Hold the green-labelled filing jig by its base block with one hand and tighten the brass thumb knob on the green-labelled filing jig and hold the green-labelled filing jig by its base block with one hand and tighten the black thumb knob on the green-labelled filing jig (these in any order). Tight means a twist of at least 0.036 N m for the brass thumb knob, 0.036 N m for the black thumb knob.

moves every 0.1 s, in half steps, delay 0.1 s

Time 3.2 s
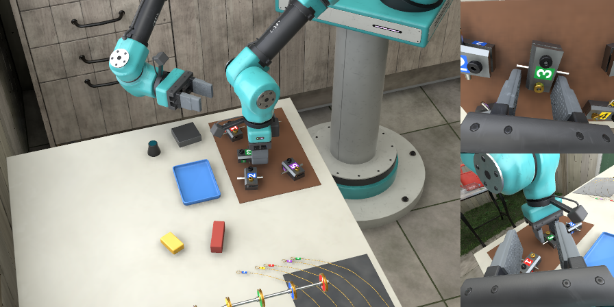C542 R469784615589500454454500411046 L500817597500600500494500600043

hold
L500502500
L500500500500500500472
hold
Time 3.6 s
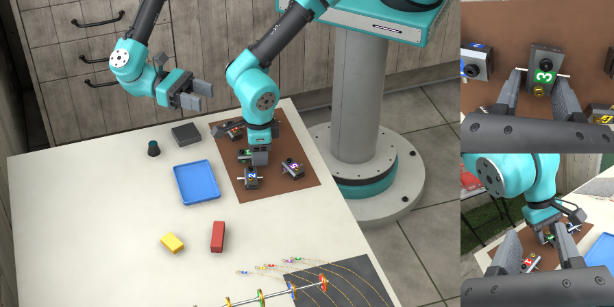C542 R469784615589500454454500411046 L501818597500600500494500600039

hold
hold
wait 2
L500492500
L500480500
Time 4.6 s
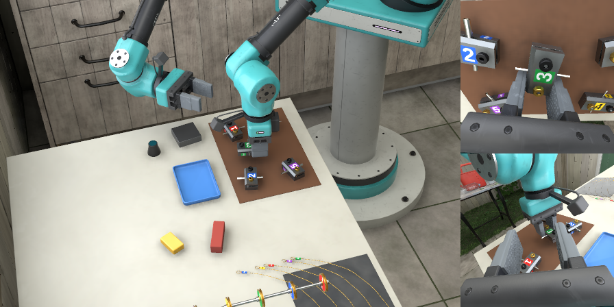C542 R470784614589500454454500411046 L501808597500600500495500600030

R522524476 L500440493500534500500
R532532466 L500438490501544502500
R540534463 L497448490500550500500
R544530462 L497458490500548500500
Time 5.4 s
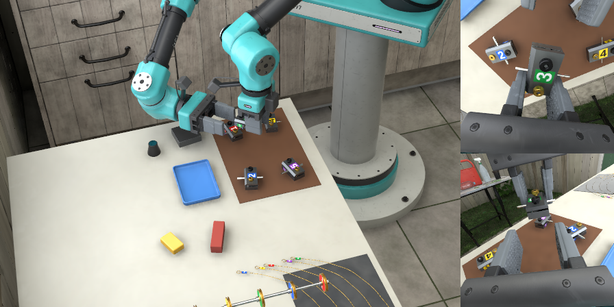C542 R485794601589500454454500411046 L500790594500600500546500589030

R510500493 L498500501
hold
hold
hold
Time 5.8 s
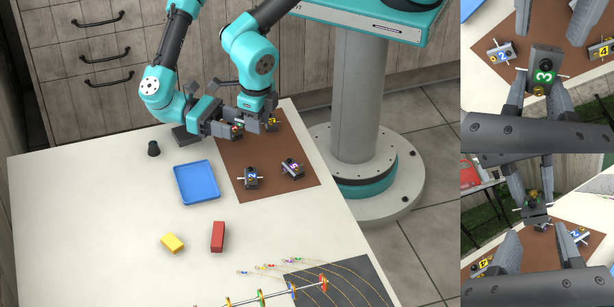C542 R487794600589500454454500411046 L500790594500600500546500589030

R509496496
R519492489
R522490486
R518492487502498499500
R515494489 L500498500
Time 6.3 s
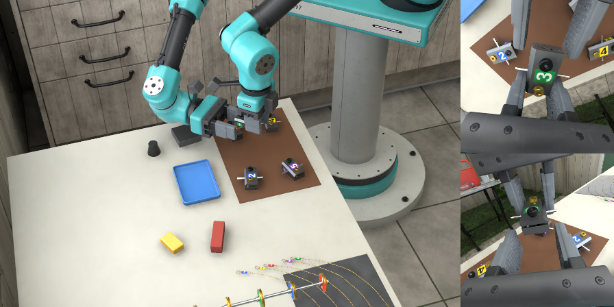C542 R491792598589500454454500411046 L500790594500600500546500589030

R509498496
R504498499
hold
R502500499498500501460
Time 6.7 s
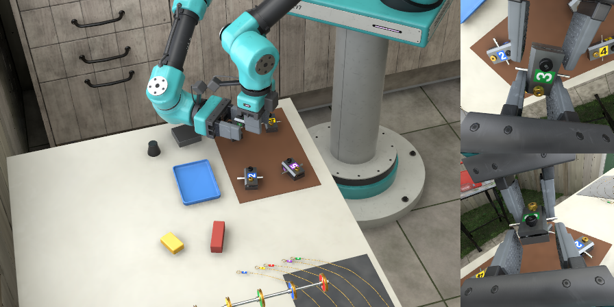C542 R493791597589500455455500411046 L500790594500600500546500589030

R500500500500500500460
R500500500500500500460
R500500500500500500462
R500500500
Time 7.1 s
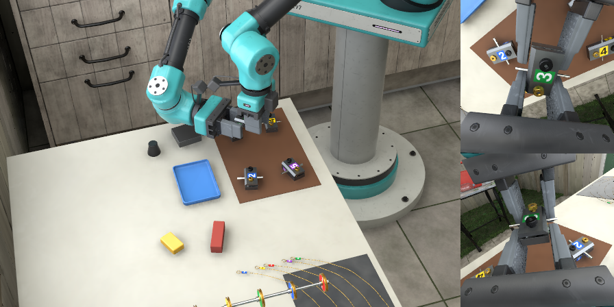C542 R493791597589500455455500411030 L500790594500600500546500589030

hold
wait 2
L500500500500502500510
L500500500500502500506
hold
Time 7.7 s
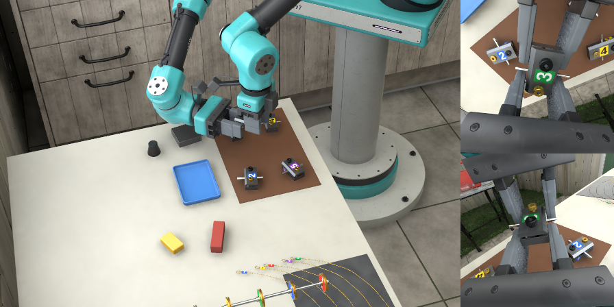C542 R493792597589500455455500411029 L500790594500600500547500588036

hold
L500492500
L500480500
L497476502
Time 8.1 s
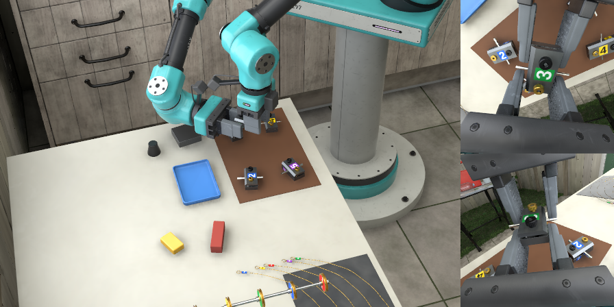C542 R493792597589500455455500411029 L500788594500600500547500588036

L489484505
L488494507
hold
L500500500
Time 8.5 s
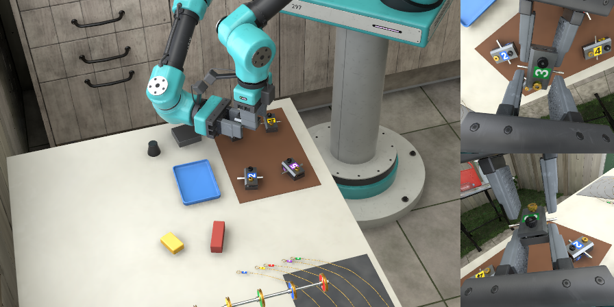C542 R493792597589500455455500411029 L498786595500600500547500588036

L500500500500498500480
L500500500
hold
hold
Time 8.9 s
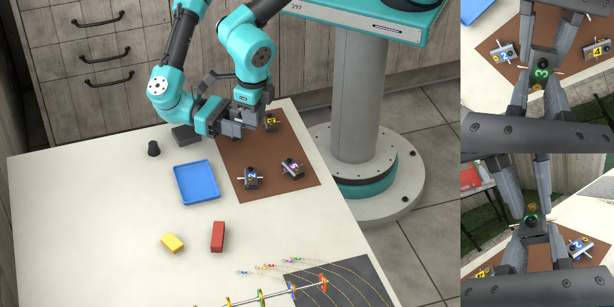C542 R493792597589500455455500411029 L498786595500600500546500589015

hold
hold
L500500500500462500500
L500500500500424500500
L500500500500408500500
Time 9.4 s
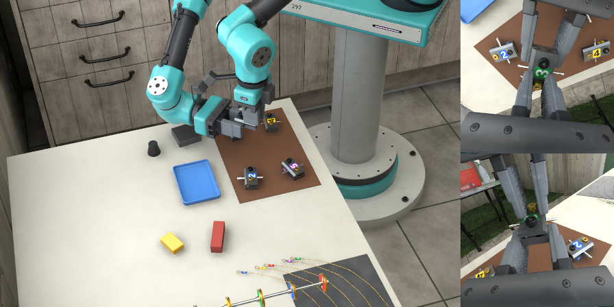C542 R493792597589500455455500411029 L498786595500600500528500596016

L500500500500408500500
L500500500501408502500
L500500500501406502500
L500500500500408500500
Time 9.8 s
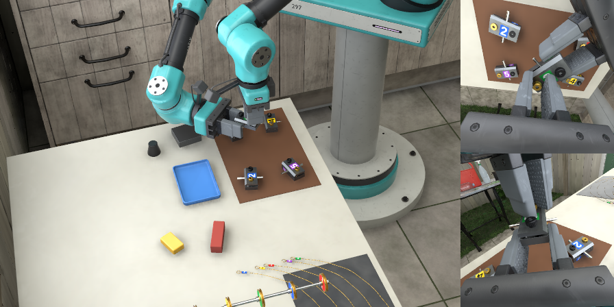C542 R493792597589500455455500411029 L498786595500600500461500592016

L500500500500406500500
L500500500500408500500
L500500500502408499500
L500500500502406499500
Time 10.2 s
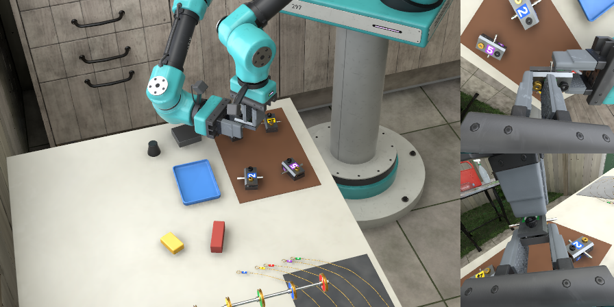C542 R493792597589500455455500411029 L498786595500600500410500545016

L500500500500414500500
L500500500500448500500
L500500500500482500500
hold
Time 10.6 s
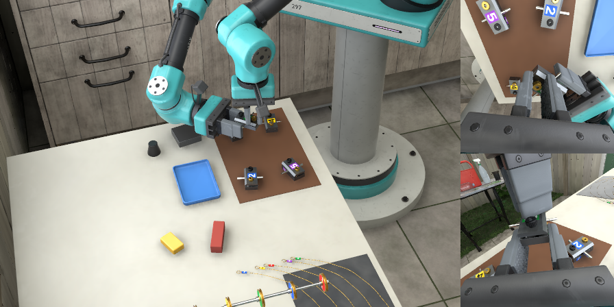C542 R493792597589500455455500411029 L498786595500600500400500496016

L500500500500500500484
hold
L500500500
hold
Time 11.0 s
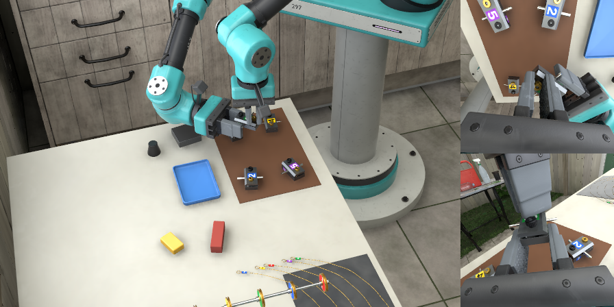C542 R493792597589500455455500411029 L498786595500600500400500496011

hold
hold
L500500500500544500500
L500500500500588500500
L500500500498604501500
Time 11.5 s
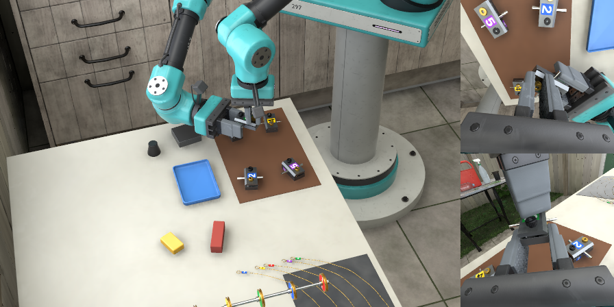C542 R493792597589500455455500411029 L498786595500600500404500528011

L500500500500604500500
L500500500500606500500
L500500500500606500500
L500500500500606500500
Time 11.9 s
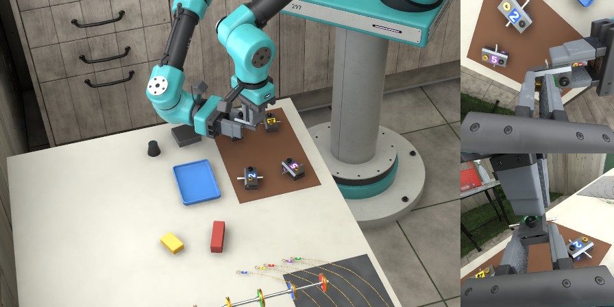C542 R493792597589500455455500411029 L498786595500600500452500588011

L500500500500606500500
L500500500500604500500
L500500500500606500500
L500500500500606500500
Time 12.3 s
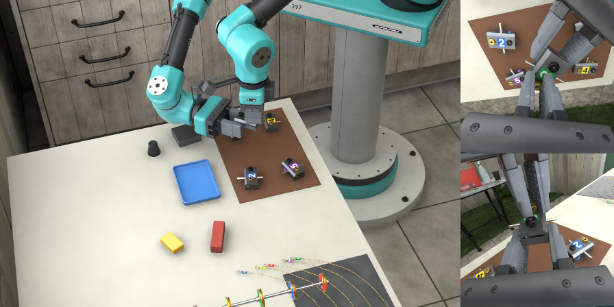C542 R493792597589500455455500411029 L498786595500600500529500596011

L500500500498606501500
L500500500498606501500
L500500500500604500500
L500500500500604500500
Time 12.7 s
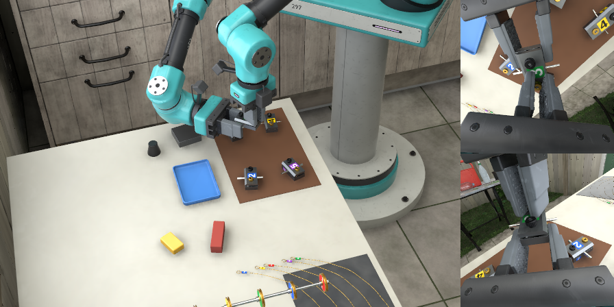C542 R493792597589500455455500411029 L498786595500600500589500546011

L500500500500606500500
L500500500500608500500
L500500500500606500500
L500500500498604501500
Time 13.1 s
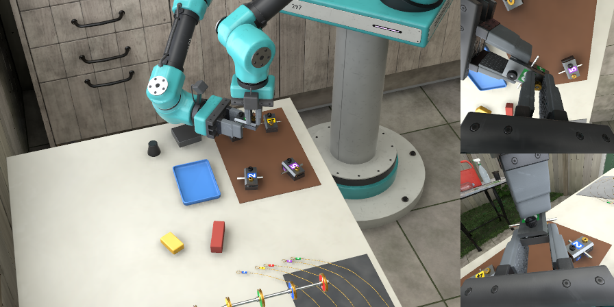C542 R493792597589500455455500411029 L498786595501600500595499470011

L500500500498600501510
L500498500500562500505
L500500500500520500500
hold
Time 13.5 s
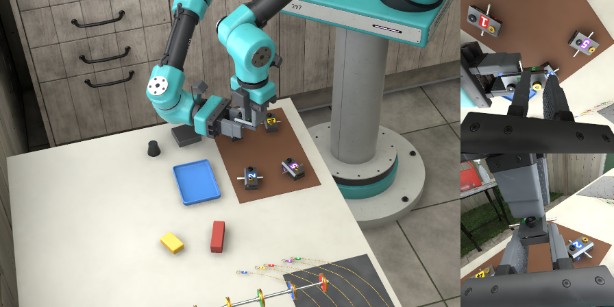C542 R493792597589500455455500411029 L498786595500600500571500429016

L500500500500492500500
L499498498501456502500
L500500500501416502500
L500500500500398500500
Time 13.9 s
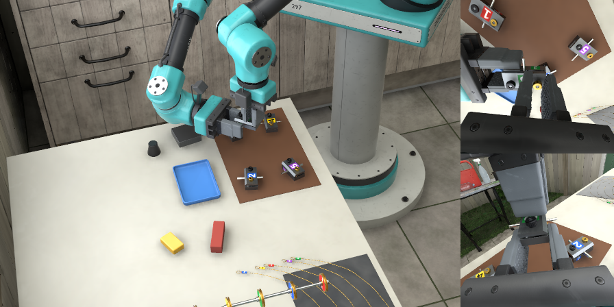C542 R493792597589500455455500411029 L498786595500600500590500455016

L500500500500396500500
L500500500500396500500
L500500500502396499500
L500500500502396499500
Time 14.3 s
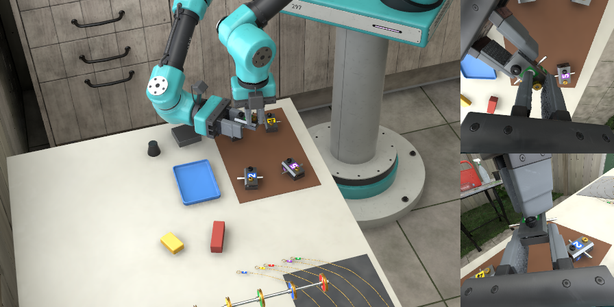C542 R493792597589500455455500411029 L498786595500600500595500531016

L500500500500394500500
L500500500500394500500
L500500500500394500500
L500500500500394500500
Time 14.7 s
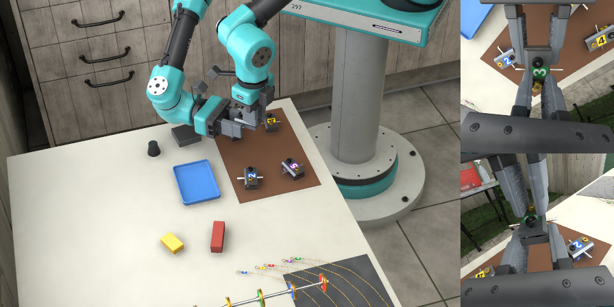C542 R493792597589500455455500411029 L498786595500600500543500590016

L500500500500398500500
L500500500500394500500
L500500500501394502500
L500500500501396502500
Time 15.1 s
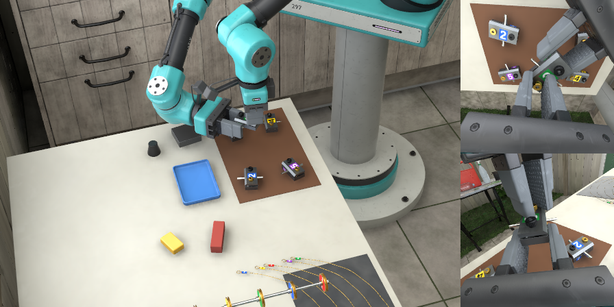C542 R493792597589500455455500411029 L498786595500600500468500595016

L500500500502394499500
L500500500502396499500
L500500500500396500500
L500500500500394500500
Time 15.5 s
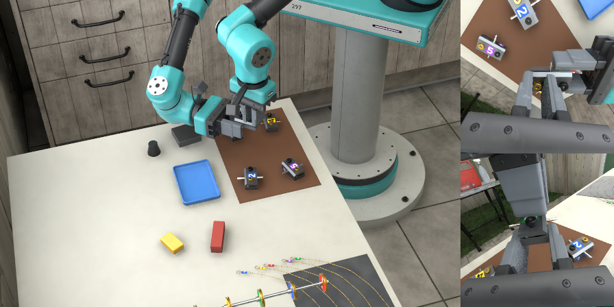C542 R493792597589500455455500411029 L498786595500600500410500544016

L500500500500394500500
L500500500500402500500
L500500500500438500500
L500500500500480500500
